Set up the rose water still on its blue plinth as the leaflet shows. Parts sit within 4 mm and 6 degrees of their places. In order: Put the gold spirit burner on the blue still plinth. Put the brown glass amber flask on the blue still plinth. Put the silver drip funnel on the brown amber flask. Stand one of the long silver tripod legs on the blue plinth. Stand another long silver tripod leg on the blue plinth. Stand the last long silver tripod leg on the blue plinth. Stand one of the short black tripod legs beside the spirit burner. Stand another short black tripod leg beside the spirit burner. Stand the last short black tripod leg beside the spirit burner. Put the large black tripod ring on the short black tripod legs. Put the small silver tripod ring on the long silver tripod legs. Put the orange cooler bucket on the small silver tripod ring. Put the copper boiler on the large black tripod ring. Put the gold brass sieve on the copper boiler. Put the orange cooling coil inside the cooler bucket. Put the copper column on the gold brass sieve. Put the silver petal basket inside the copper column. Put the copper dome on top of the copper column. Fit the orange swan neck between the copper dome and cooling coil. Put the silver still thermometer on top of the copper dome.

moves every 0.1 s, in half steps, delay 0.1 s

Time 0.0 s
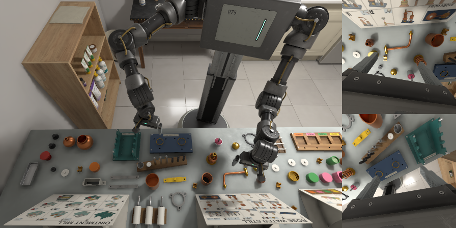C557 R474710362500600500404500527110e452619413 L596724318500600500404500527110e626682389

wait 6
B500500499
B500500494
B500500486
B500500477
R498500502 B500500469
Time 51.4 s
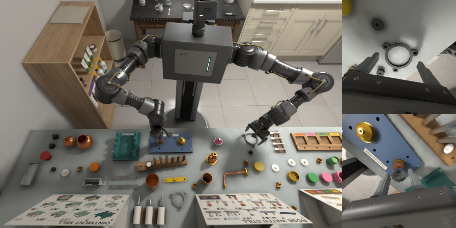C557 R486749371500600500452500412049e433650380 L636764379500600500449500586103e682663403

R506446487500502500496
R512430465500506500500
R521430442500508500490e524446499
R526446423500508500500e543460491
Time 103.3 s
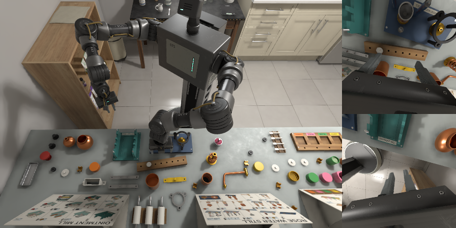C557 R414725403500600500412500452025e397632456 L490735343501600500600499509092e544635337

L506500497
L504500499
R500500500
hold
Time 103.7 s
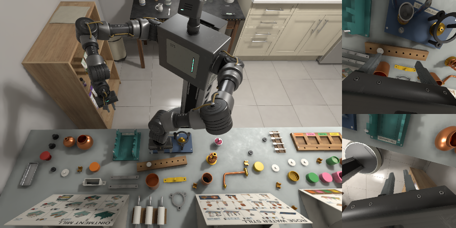C557 R414724403500600500412500452025e397632458 L490735342500600500600500508092e542634337

hold
hold
hold
L508504481
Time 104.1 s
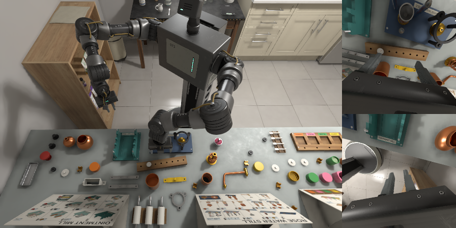C557 R414724403500600500412500452025e397632458 L490735343500600500600500509092e543634337

L517510460
L528518435
L537524418e539532479
L542526407e541536479
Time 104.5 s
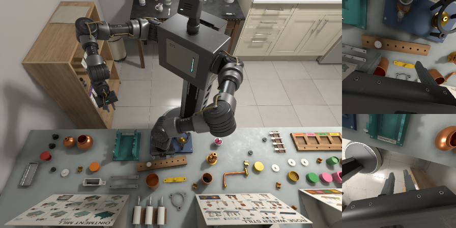C557 R414724403500600500412500452025e397632458 L494738333500600500600500508092e546636335

L542526405e541538481
L540526406e534540484
L540526408e524534489
L540526406e511532493
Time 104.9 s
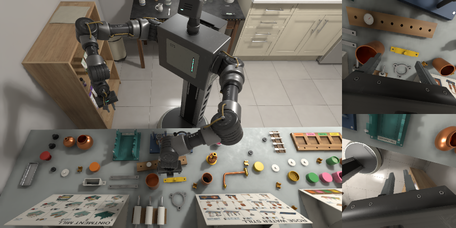C557 R414724403500600500412500452025e397632458 L503743313500600501600500508092e554644331

L538528406e507540493
L537538412
L534552422e482560502
L526564441498498500500e475566505
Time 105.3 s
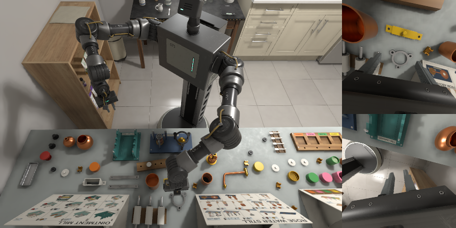C557 R414724403500600500412500452025e397632458 L511750295500600501600500508092e554653330

L517568462
L506556481
L501538494
L500518500
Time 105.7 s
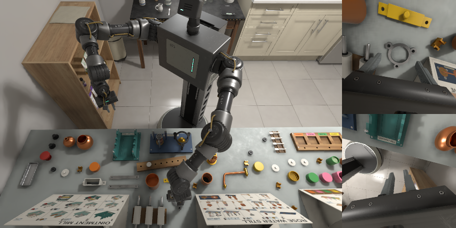C557 R414724403500600500412500452025e397632458 L514763287500600501600500509092e549665332

L498506500
hold
hold
hold
L502518498
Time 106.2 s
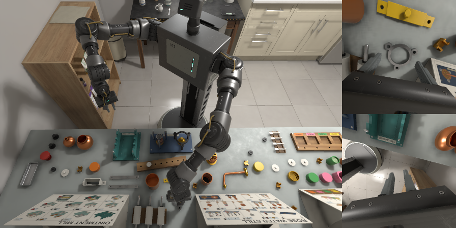C557 R414724403500600500412500452025e397632458 L514764287500600500600500509092e548667332

L504534499500500502500
L504540500
L502530498
L500518500
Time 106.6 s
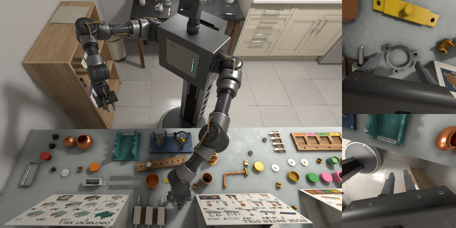C557 R414724403500600500412500452025e397632458 L514770287500600500600500509092e547671333

hold
hold
L500500500500500500460
L500500500500500500460
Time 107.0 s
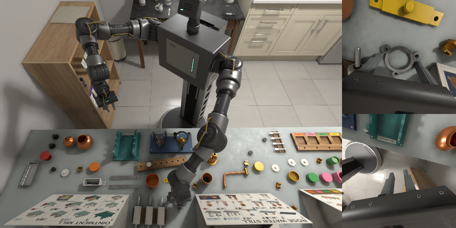C557 R414724403500600500412500452025e397632458 L514772287500600500600500509092e546673334

L500500500500500500460
L498500502500500500460
L500500500500500500490
L500500500500500500490
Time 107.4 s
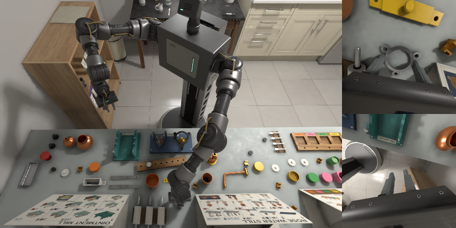C557 R414724403500600500412500452025e397632458 L514772287500600500600500509073e546673334

L500500500500500500490
hold
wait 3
L502476500
L500450502
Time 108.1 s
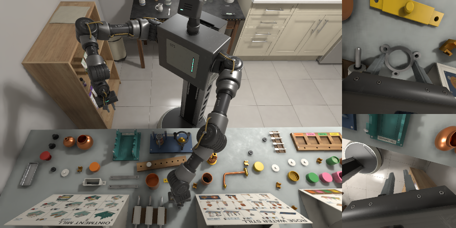C557 R414724403500600500412500452025e397632458 L514772287500600500600500509073e546673334

L497420510
L493404521500502500500
L487398539
L483408558502502500500
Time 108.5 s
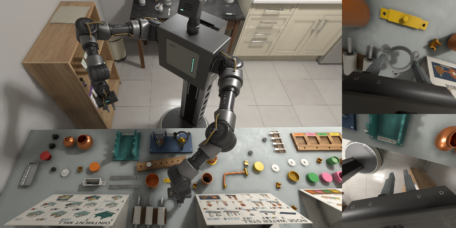C557 R414724403500600500412500452025e397632458 L513755290500600499600500509073e552661330

L474426577502502500500
L470446591
L467464599502502498500e508468501
L465476604502504500500e496474503
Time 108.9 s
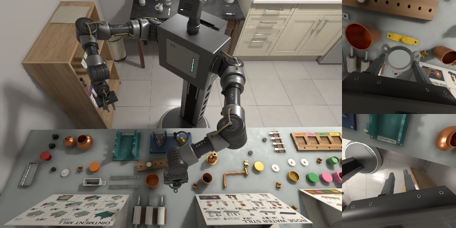C557 R414724403500600500412500452025e397632458 L508741306499600499600501508073e560650329

L462480606e487482504
L464482608
L462480608502502498500e467480510
L465482604e454468516
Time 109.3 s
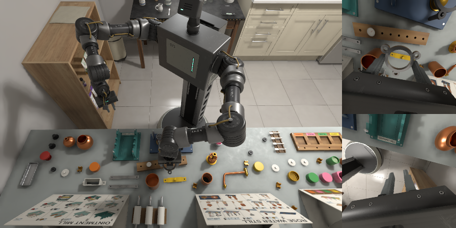C557 R414724403500600500412500452025e397632457 L500737328499600500600501506073e558646330

L464480606500504498500
L464480608
L464482608502502500500
L465488604502502500500e436482528
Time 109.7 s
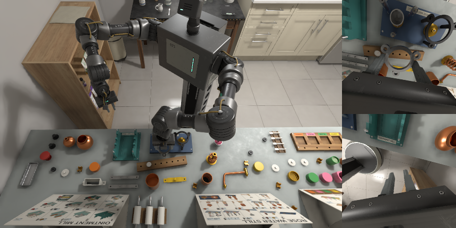C557 R414724403500600500412500452025e397632457 L494733347500600499600500504073e548640333

L468498595e433474534
L471506583500502500500e440486531
L481514558e457504521
L490520533502502500500
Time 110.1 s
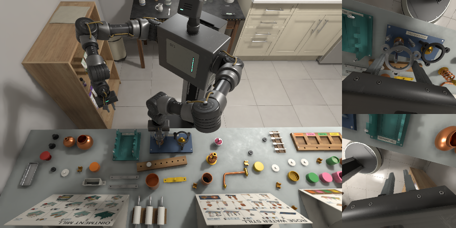C557 R414724403500600500412500452025e397632457 L486733368500600499600500503073e535637339

L497516510
hold
hold
hold
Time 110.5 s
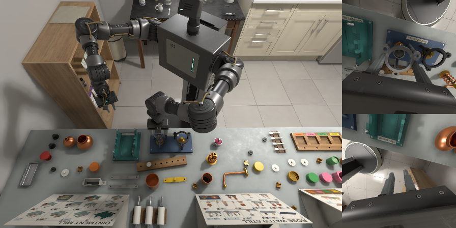C557 R414724403500600500412500452025e397632457 L486735370500600500600500502073e532639341

hold
hold
hold
L502508500
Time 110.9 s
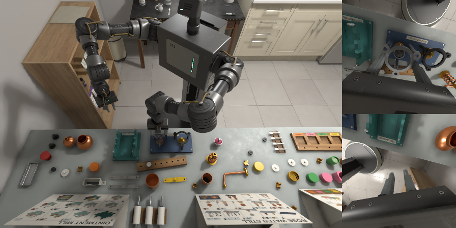C557 R414724403500600500412500452025e397632458 L486735370500600500600500502073e532639341

L502516500498498500500
L500520500
L500520500
L500518500
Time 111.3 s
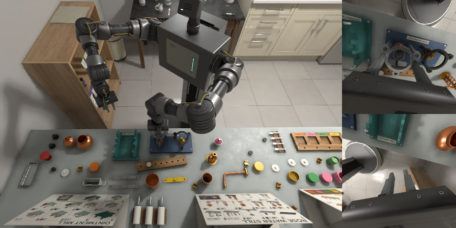C557 R414724403500600500412500452025e397632458 L486738370500600499600500503073e531641341

L500516500
hold
hold
hold
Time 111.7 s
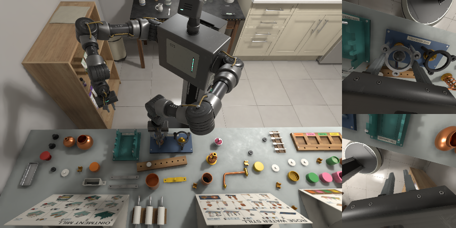C557 R414724403500600500412500452025e397632458 L486741370500600499600500503073e530644341

L500500500500500500516
hold
hold
hold
L500488500
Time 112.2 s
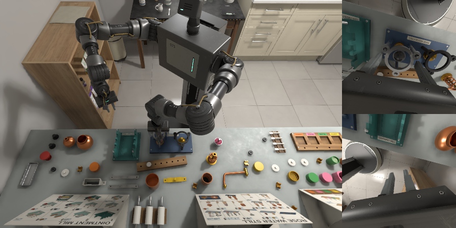C557 R414724403500600500412500452025e397632458 L486741370500600499600500503089e530644341

L500464496500496500500
L499452480500486500500
L498458455500472500500
L492474435500464500500
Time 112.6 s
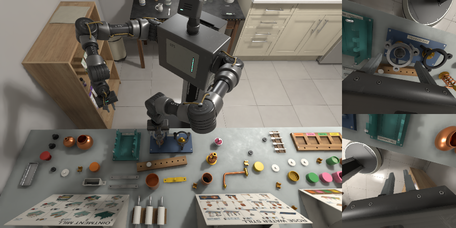C557 R414724403500600500412500452025e397632458 L486735369500600499600500507089e532640340

L490490422500460500500
L490502416500462500500
L489506410500462500500e515504492
L490508406500460500500
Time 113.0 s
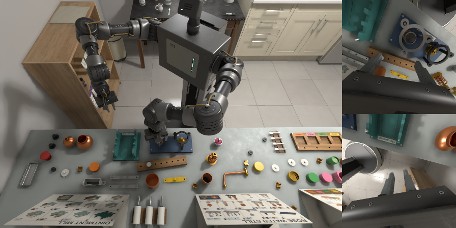C557 R414724403500600500412500452025e397632458 L484732353500600500594500533089e537639338

L488508404500460500500
L490510404500460500500
L488512404498462502500
L489512410498462502500
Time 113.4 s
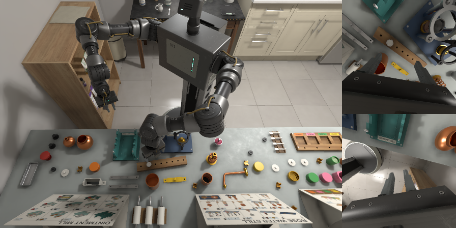C557 R414724403500600500412500452025e397632458 L482734336500600501583499556089e538642337

L489512414498460500500
L491516424500462500500
L490522436500468500500
L494528451498476500500
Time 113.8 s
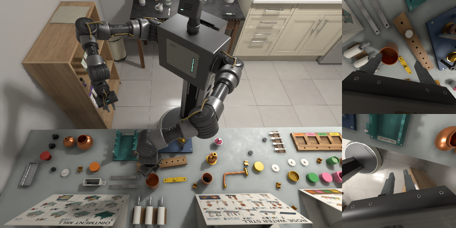C557 R414724403500600500412500452025e397632458 L479737316500600501562499579089e533647339

L496532469498486500500
L498526486498492502500
hold
hold
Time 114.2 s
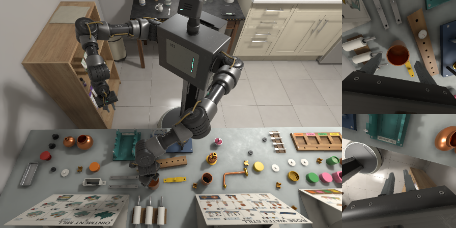C557 R414725403500600500412500452025e397632458 L479743308500600500551500586089e527654341

hold
L500500500
hold
hold
hold
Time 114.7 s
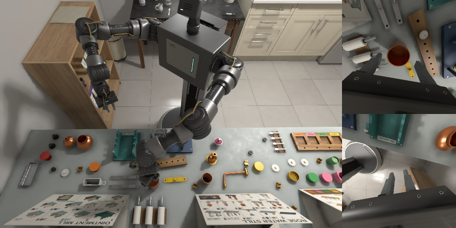C557 R414724403500600500412500452025e397632458 L478743308499600500551500586089e528654341

L500518498
L500538496
L500550496
L500548498
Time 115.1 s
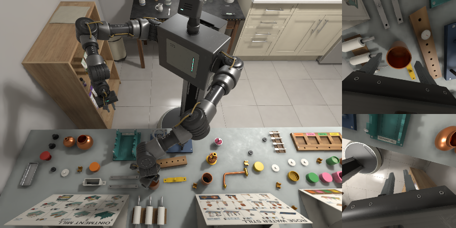C557 R414724403500600500412500452025e397632458 L479748308500600500551500586089e527657341

L502540500
L500526500500500500500
L500512500
hold
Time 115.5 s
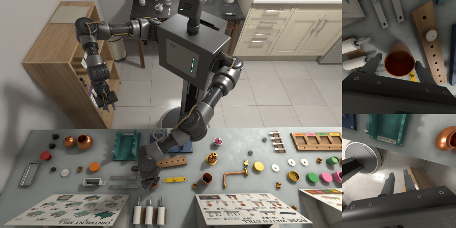C557 R414724403500600500412500452025e397632458 L479755308500600500551500586089e525663343

hold
L500500500500500500460
L500500500500500500460
L500500502500500500460
L500500502500500500460
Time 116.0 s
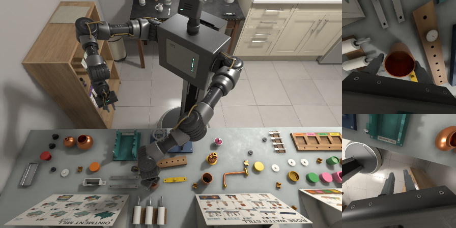C557 R414724403500600500412500452025e397632458 L479755307500600500551500586080e525664343

L500500500500500500490
L500500500500500500490
L500500500500500500490
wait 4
L502478502
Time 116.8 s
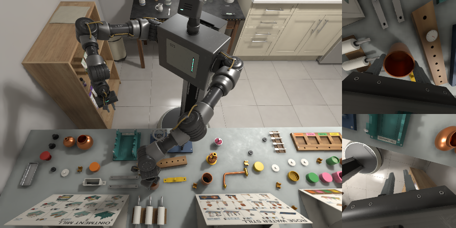C557 R414724403500600500412500452025e397632458 L479755308500600500551500586070e525664343

L501452508
L503424525e533436480
L506410547e541422479
L508406562500498500500
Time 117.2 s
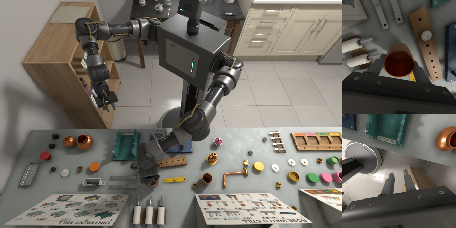C557 R414725403500600500412500452025e397632458 L479747310500600500551500586070e528657340

L509410570e538426489
L509416576e533426496
L510420578e526424503
L509426586502498498500e521426509
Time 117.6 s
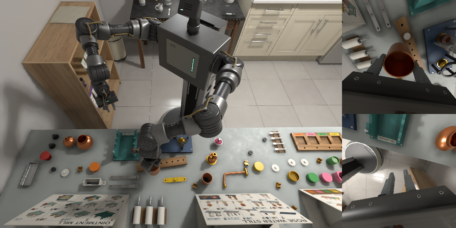C557 R414725403500600500412500452025e397632458 L480729323499600499550501587070e537641338

L511434592e512430516
L512448600e510438517
L513462604e506454515
L513480608502498500500e497476512
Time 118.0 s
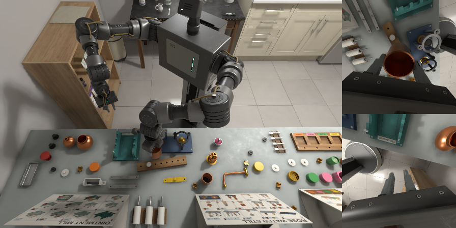C557 R414725403500600500412500452025e397632457 L482717339500600500549500587070e541627340

L513496608e487490510
L512514600
L509526588
L507532557
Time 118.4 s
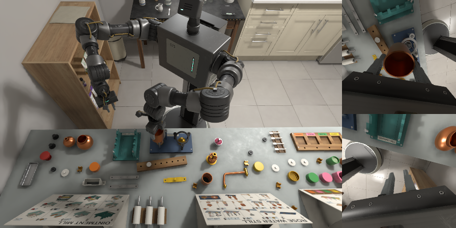C557 R414724403500600500412500452025e397632458 L485714363499600500549501587070e539623342

L502528529
L503518508500498500500
L502506502
hold
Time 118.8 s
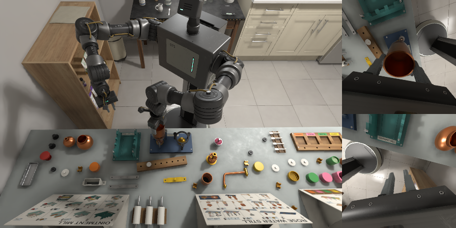C557 R414725403500600500412500452025e397632458 L486720371500600500548500588070e535627343

hold
hold
hold
L500508500
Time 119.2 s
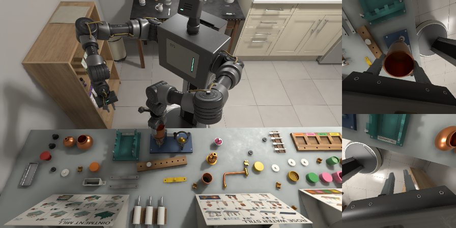C557 R414724403500600500412500452025e397632458 L486720371500600500548500588070e535627343

L500516500500500498500
L500520500
L498518500
L500516500
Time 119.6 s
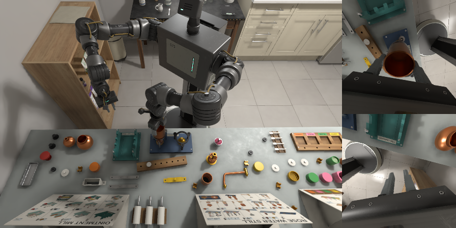C557 R414724403500600500412500452025e397632458 L486723371501600500548500588070e534629342

L500512500
L502508500
L500502502
hold
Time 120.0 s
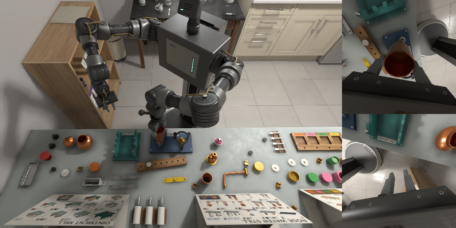C557 R414724403500600500412500452025e397632458 L486726371500600500548500588070e533632342

hold
hold
L500502500500500500517
hold
hold
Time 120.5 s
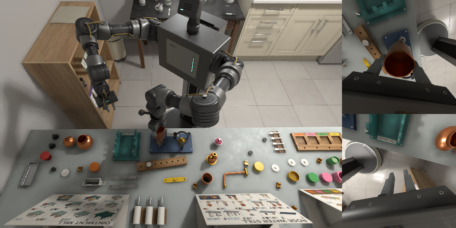C557 R414724403500600500412500452025e397632458 L486726371500600500548500588070e533632342

hold
hold
hold
L500486500
